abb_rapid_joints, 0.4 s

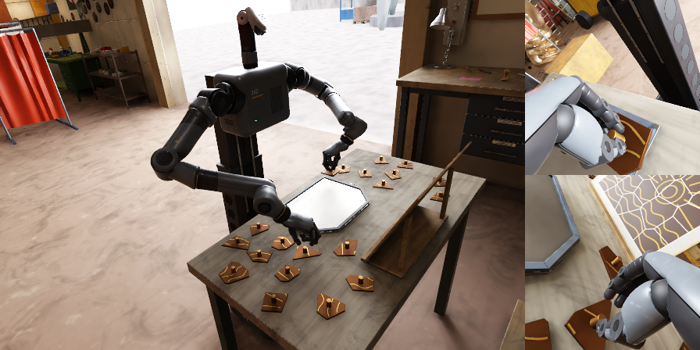R joints 5 65 -37 115 57 -34 -5, 486 -231 55, 5 6 -100, 71 70 7, 26, tips 17 26 123, 25 69 125, 6 68 125, -13 40 67. L joints -15 65 -17 132 92 -80 -86, 269 226 78, -4 -6 -100, 50 86 -7, 4, tips 16 -33 123, 24 -54 125, 6 -53 124, -14 -43 56. Torso joints 790. Base. Camera 1073 -907 802, -66 58 -47, 70 71 -10
T_ROB_R: MoveAbsJ [5.3,65.3,-37.5,115.5,57.1,-34.1,-5.5], vmax, fine, tool0;
T_ROB_R: g_MoveTo 26.2;
T_ROB_R: Set_thumb [17.0,25.7,123.5];
T_ROB_R: Set_index [25.5,68.5,124.7];
T_ROB_R: Set_middle [5.6,68.3,124.7];
T_ROB_R: Set_ring [-13.1,40.4,67.2];
T_ROB_L: MoveAbsJ [-14.6,65.1,-16.7,132.1,92.5,-79.5,-85.6], vmax, fine, tool0;
T_ROB_L: g_MoveTo 4.3;
T_ROB_L: Set_thumb [16.3,-33.0,123.3];
T_ROB_L: Set_index [24.1,-54.3,125.2];
T_ROB_L: Set_middle [5.6,-53.2,123.7];
T_ROB_L: Set_ring [-13.5,-42.7,56.2];
Set_torso [790.1];
Set_base [0.0,0.0,0.0];

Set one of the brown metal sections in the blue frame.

T_ROB_R: MoveAbsJ [5.3,65.4,-37.5,115.4,57.3,-34.0,-5.6], vmax, fine, tool0;
T_ROB_R: Set_thumb [17.0,25.9,123.9];
T_ROB_R: Set_index [25.4,68.3,124.3];
T_ROB_R: Set_middle [5.6,67.4,124.2];
T_ROB_R: Set_ring [-12.9,40.2,66.7];
T_ROB_L: MoveAbsJ [-0.1,51.4,-37.3,135.3,76.2,-78.0,-66.3], vmax, fine, tool0;
T_ROB_L: g_MoveTo 0.0;
T_ROB_L: Set_thumb [18.7,-50.5,117.5];
T_ROB_L: Set_index [23.1,-43.3,121.0];
T_ROB_L: Set_middle [5.6,-47.2,120.8];
T_ROB_L: Set_ring [-13.4,-42.2,56.2];
Set_base [-0.1,0.0,0.0];
